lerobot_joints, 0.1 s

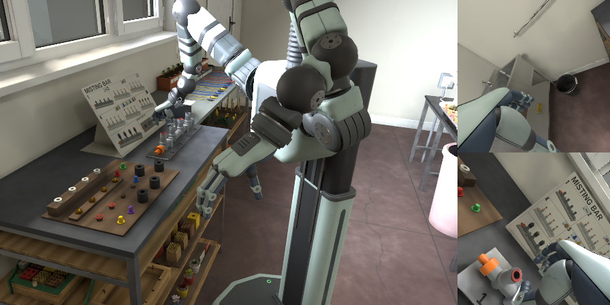R joints 143 32 -67 127 -39 24 -28, 274 -539 120, -1 0 -100, 77 -64 -1, 21, tips 14 16 90, 14 63 92, 5 37 62, -8 34 56. L joints 160 -14 -62 125 -56 -16 -18, 407 352 344, 0 0 -100, -100 0 0, 81, tips 13 10 103, 18 -89 104, 3 -89 105, -11 -90 102. Torso joints 710. Base. Camera 631 789 662, -40 -81 -43, -91 42 5
{"right_j1.pos": 142.6, "right_j2.pos": 32.1, "right_j3.pos": -66.9, "right_j4.pos": 127.1, "right_j5.pos": -39.5, "right_j6.pos": 23.9, "right_j7.pos": -27.6, "right_grip.pos": 26, "right_thumb_x.pos": 13.5, "right_thumb_y.pos": 16.1, "right_thumb_z.pos": 90.5, "right_index_x.pos": 13.9, "right_index_y.pos": 62.6, "right_index_z.pos": 91.9, "right_middle_x.pos": 5.2, "right_middle_y.pos": 37.0, "right_middle_z.pos": 61.8, "right_ring_x.pos": -8.3, "right_ring_y.pos": 33.5, "right_ring_z.pos": 55.5, "left_j1.pos": 160.1, "left_j2.pos": -14.1, "left_j3.pos": -61.5, "left_j4.pos": 125.1, "left_j5.pos": -56.2, "left_j6.pos": -15.7, "left_j7.pos": -17.6, "left_grip.pos": 100, "left_thumb_x.pos": 12.6, "left_thumb_y.pos": 10.3, "left_thumb_z.pos": 103.3, "left_index_x.pos": 17.8, "left_index_y.pos": -89.0, "left_index_z.pos": 104.3, "left_middle_x.pos": 3.4, "left_middle_y.pos": -89.5, "left_middle_z.pos": 105.3, "left_ring_x.pos": -10.6, "left_ring_y.pos": -90.1, "left_ring_z.pos": 102.1, "t1.pos": 709.8, "forward.pos": 0.0, "left.pos": 0.0, "turn_left.pos": 0.0}

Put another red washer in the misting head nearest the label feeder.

{"right_j1.pos": 143.3, "right_j2.pos": 31.1, "right_j3.pos": -67.9, "right_j4.pos": 127.6, "right_j5.pos": -39.8, "right_j6.pos": 23.1, "right_j7.pos": -27.6, "right_grip.pos": 26, "right_thumb_x.pos": 13.8, "right_thumb_y.pos": 16.2, "right_thumb_z.pos": 90.9, "right_index_x.pos": 14.0, "right_index_y.pos": 62.7, "right_index_z.pos": 91.9, "right_middle_x.pos": 5.2, "right_middle_y.pos": 37.0, "right_middle_z.pos": 61.9, "right_ring_x.pos": -8.3, "right_ring_y.pos": 33.5, "right_ring_z.pos": 55.6, "left_j1.pos": 160.1, "left_j2.pos": -14.0, "left_j3.pos": -61.6, "left_j4.pos": 125.1, "left_j5.pos": -56.2, "left_j6.pos": -15.7, "left_j7.pos": -17.7, "left_grip.pos": 100, "left_thumb_x.pos": 12.6, "left_thumb_y.pos": 10.3, "left_thumb_z.pos": 103.3, "left_index_x.pos": 17.8, "left_index_y.pos": -89.0, "left_index_z.pos": 104.3, "left_middle_x.pos": 3.4, "left_middle_y.pos": -89.5, "left_middle_z.pos": 105.3, "left_ring_x.pos": -10.6, "left_ring_y.pos": -90.1, "left_ring_z.pos": 102.1, "t1.pos": 709.9, "forward.pos": 0.0, "left.pos": 0.0, "turn_left.pos": 0.0}
